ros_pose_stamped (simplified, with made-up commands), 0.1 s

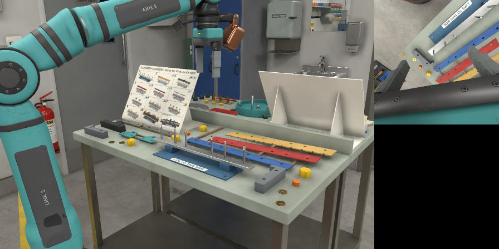R 428 -239 339, -1 0 -100, 68 73 -1, 110. Base. Camera -461 -635 477, 85 44 -30, 46 -89 -3
pose: {position: {x: 0.4283, y: -0.2395, z: 0.3389}, orientation: {x: -0.364, y: -0.931, z: 0.003, w: 0.003}}
gripper: {position: 0.1100}
base: {forward: 0.0000, left: 0.0000, turn_left: 0.000}

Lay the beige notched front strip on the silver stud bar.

pose: {position: {x: 0.5074, y: -0.2344, z: 0.3376}, orientation: {x: -0.509, y: -0.861, z: -0.002, w: 0.002}}
base: {forward: -0.0001, left: -0.0001, turn_left: 0.000}
